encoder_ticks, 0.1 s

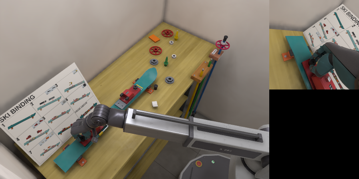R joints -12 96 227 3 -60 -4, 840 188 76, -1 0 -100, 96 27 -1, 14, tips 12 32 121, 25 61 122, 6 61 122, -8 31 76, -18 32 68. Torso joints 550. Base. Camera 456 515 1019, 21 -58 -79, -94 -35 0
1915,3143,227,2081,1369,1999,14,12,32,121,25,61,122,6,61,122,-8,31,76,-18,32,68,550,0,0,2048

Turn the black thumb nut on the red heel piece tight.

1881,3144,228,1910,1349,2277,0,20,60,108,21,45,118,6,46,115,-8,30,72,-16,31,64,550,0,0,2048
